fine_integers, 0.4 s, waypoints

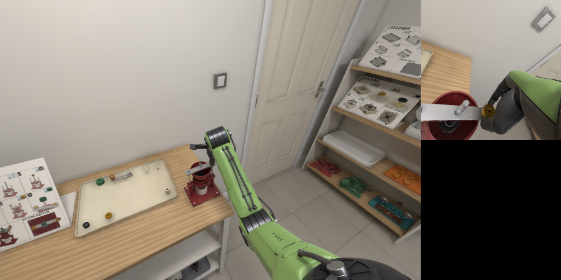R 612 -299 1052, 0 0 -100, 89 -45 0, 16, tips 16 25 124, 16 66 126, 7 45 69, -10 42 61. Base. Camera 127 -40 1581, 71 -36 -61, -46 -89 0
61211,-29919,105207,26790,16404,-91,1567,1581,2496,12437,1570,6646,12573,659,4480,6926,-1007,4199,6134,0,0,0

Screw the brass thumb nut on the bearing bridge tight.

61211,-29945,105199,26798,16409,-90,283,55,3422,12354,2995,5693,12491,657,4475,6851,-1005,4197,6144,-2,0,-2
